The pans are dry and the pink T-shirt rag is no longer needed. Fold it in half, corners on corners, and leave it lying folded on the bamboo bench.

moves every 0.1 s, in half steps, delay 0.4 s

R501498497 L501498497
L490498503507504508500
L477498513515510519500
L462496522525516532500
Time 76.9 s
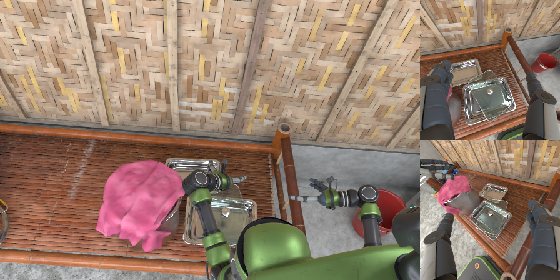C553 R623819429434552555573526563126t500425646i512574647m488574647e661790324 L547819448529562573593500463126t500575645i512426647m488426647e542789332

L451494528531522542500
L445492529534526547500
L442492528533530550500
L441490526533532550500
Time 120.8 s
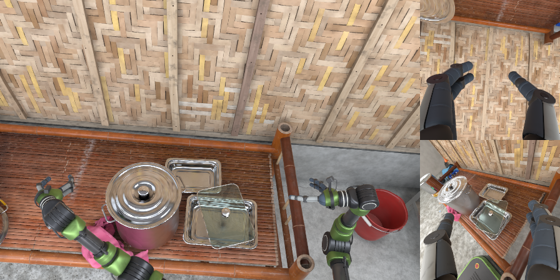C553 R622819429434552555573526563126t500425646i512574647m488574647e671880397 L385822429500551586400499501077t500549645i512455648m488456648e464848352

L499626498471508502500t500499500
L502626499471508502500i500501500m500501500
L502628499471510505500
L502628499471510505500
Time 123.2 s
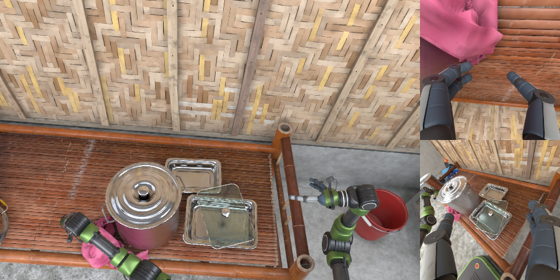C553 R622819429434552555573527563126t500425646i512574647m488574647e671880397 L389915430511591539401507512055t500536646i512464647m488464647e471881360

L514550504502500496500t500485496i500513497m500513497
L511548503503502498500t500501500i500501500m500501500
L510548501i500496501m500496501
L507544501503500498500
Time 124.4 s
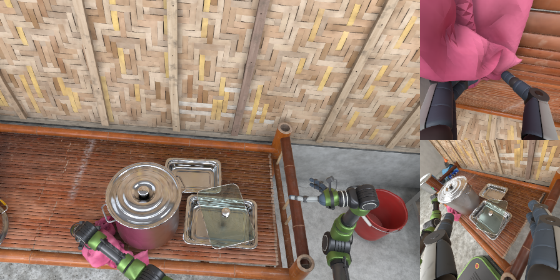C553 R622819429434552555573526563126t500425646i512574647m488574647e671880397 L393940432514589543401512508040t500529645i512472647m488472646e475892360

hold
Lt500496500i500504500m500504500
L503506498t500495500i500505500
Lm500504500
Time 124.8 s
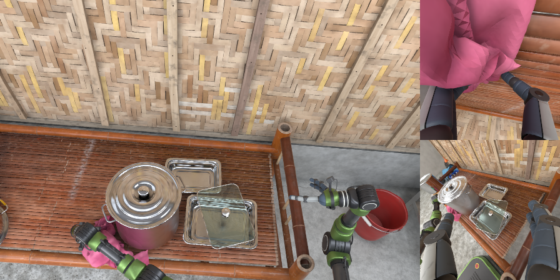C553 R623819429434552555573527563126t500425646i512574647m488574647e671880397 L393940432514589543401512508040t500529645i512472647m488472646e475892359

Lt500495500i500505500m500504500
Lt500495500m500504500
Lt500495500i500505500m500504500
Lt500495500m500504500
Lt500495500i500505500m500504500
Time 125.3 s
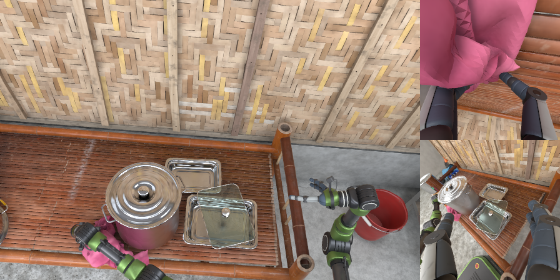C553 R622819429434552555573527563126t500425646i512574647m488574647e671880397 L393941432515589543401512508032t500524645i512474646m488476646e475892359

Lt500495500i500500501m500504500
Lt500495500m500504500
Lt500495500m500504500
Lt500495500m500504500
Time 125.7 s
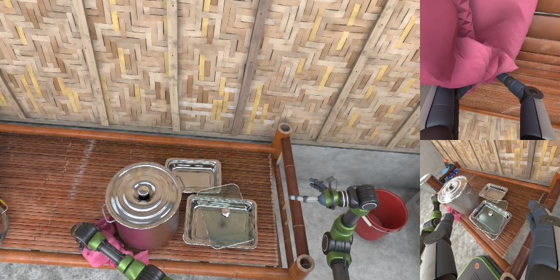C553 R622819429434552555573527563126t500425646i512574647m488574647e671880397 L393941432515589543401512508023t500518645i512475646m488481646e475892359

Lt500495500m500505500
Lt500495500m500505500
Lt500495500m500505500
Lt500494500m500505500
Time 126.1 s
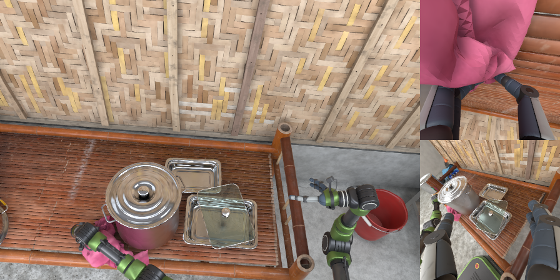C553 R622819429434552555573527563126t500425646i512574647m488574647e671880397 L393941432515589543401512508015t500512646i512475647m488486646e475892359

Lt500494500m500506500
Lt500494500m500506500
Lt500495499m500508499
Li500502500m500505498
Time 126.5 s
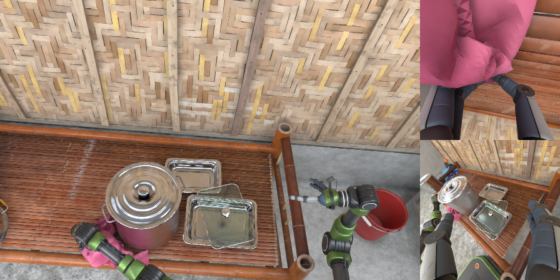C553 R622819429434552555573527563126t500425646i512574647m488574647e671880397 L393941432515589543401512508008t500508646i512475647m488489647e475892359

Lt500485492i500511497m500514494
Lt500475485i500520494m500522489
Lt500469479i500525491m500527485
Lt500471480i500520493
Li500516494m500528485
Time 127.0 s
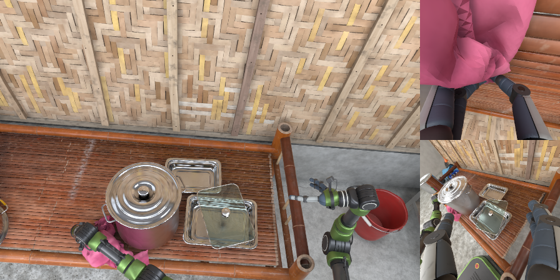C553 R622819429434552555573527563126t500425646i512574647m488574647e671880397 L393940432515589543401512508005t500505647i512475647m488490649e475892359

hold
hold
L496482498499498503500
L491458496498498504500
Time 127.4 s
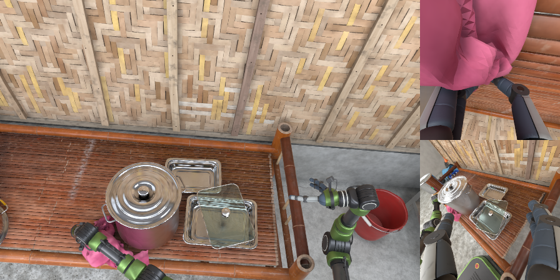C553 R622819429434552555573527563126t500425646i512574647m488574647e671880397 L393941432514589543401512508000t500501645i512485644m488490648e475892359

L486426496
L482402497500500504500
L481390495506502506500
L479388496510506506500
L481390495516510507500
L482396497519512505500
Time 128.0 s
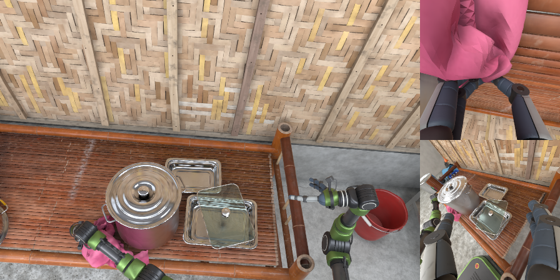C553 R622819429434552555573526563126t500425646i512574647m488574647e671880397 L391931432512590542401510507000t500501645i512486644m488490648e474889360

L488430495516508504500
L495462499
L501488497503502501500
hold
